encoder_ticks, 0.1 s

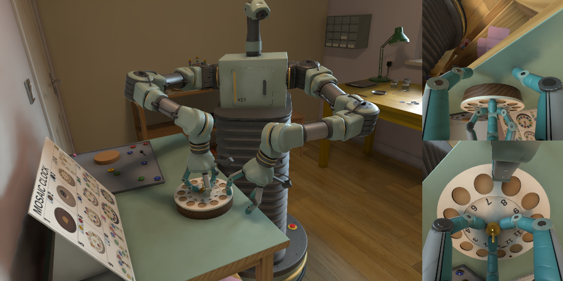R joints 98 27 -111 97 -109 85 -107, 510 -123 837, 0 0 -100, 86 -50 0, 29, tips 0 -23 133, 20 11 133, -19 11 132. L joints 78 25 -85 90 -110 80 64, 522 10 830, -3 -42 -91, 90 39 -21, 80, tips 0 48 147, 42 -24 147, -42 -24 146. Torso joints 295. Base. Camera 1308 112 1368, -89 -22 -39, -21 97 -6
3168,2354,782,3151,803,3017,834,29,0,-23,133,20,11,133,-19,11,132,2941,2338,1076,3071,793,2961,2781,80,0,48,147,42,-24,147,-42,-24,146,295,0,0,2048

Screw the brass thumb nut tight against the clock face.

3191,2345,746,3148,840,2980,414,27,0,-20,133,18,10,133,-17,10,132,2942,2333,1068,3067,786,2966,2785,65,0,48,146,41,-24,147,-36,-20,147,295,0,0,2048
